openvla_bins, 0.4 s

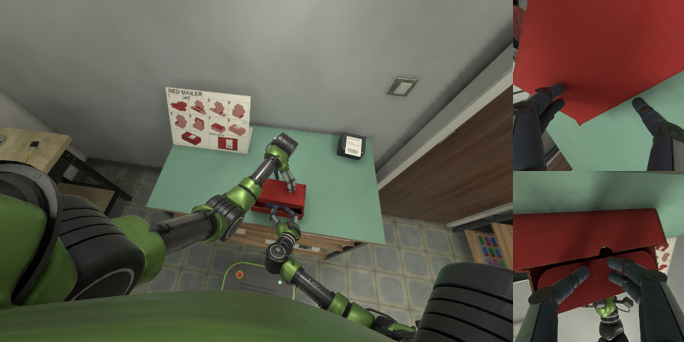R 105 163 872, -13 -55 82, -99 1 -15, 26, tips 0 -22 145, 12 21 146, -12 21 147. L 125 53 933, 24 79 57, -45 -43 78, 98, tips 0 59 146, 12 -57 147, -12 -57 147. Base. Camera 935, 0 -49 -87

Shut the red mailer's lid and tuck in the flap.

129 138 124 128 128 128 60 128 128 128 128 128 128 128 128 128 127 135 131 154 124 150 200 128 128 128 128 128 128 128 128 128 128 128 128
